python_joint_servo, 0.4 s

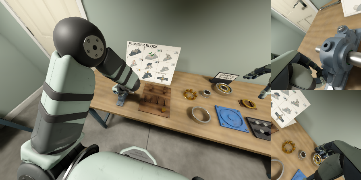R joints 169 58 47 103 80 -19 -52, 449 -357 343, 0 0 -100, 100 0 0, 81, tips 13 -10 103, 18 89 104, 3 90 105, -11 90 102. L joints 140 -6 24 118 49 -14 72, 455 210 88, 0 0 -100, -41 -91 1, 7, tips 13 -25 104, 13 -53 106, 5 -37 62, -8 -34 55. Torso joints 721. Base. Head 14 52. Camera 127 16 597, 60 15 -79, 25 -97 0
right.servo_j([2.955, 1.012, 0.815, 1.792, 1.391, -0.333, -0.904])
right.gripper.move(0.081)
right.move_thumb(0.013, -0.010, 0.103)
right.move_index(0.018, 0.089, 0.104)
right.move_middle(0.003, 0.090, 0.105)
right.move_ring(-0.011, 0.090, 0.102)
left.servo_j([2.443, -0.111, 0.416, 2.066, 0.856, -0.244, 1.257])
left.gripper.move(0.007)
left.move_thumb(0.013, -0.025, 0.104)
left.move_index(0.013, -0.053, 0.106)
left.move_middle(0.005, -0.037, 0.062)
left.move_ring(-0.008, -0.034, 0.055)
torso.move(0.721)
base.move(0.000, 0.000, 0.000)
head.move(0.249, 0.902)

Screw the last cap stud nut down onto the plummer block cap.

right.servo_j([2.956, 1.013, 0.815, 1.794, 1.391, -0.332, -0.903])
left.servo_j([2.524, 0.050, 0.344, 2.272, 0.662, 0.200, 0.716])
left.gripper.move(0.000)
left.move_thumb(0.014, -0.042, 0.098)
left.move_index(0.016, -0.036, 0.099)
left.move_middle(0.005, -0.037, 0.059)
left.move_ring(-0.008, -0.034, 0.052)
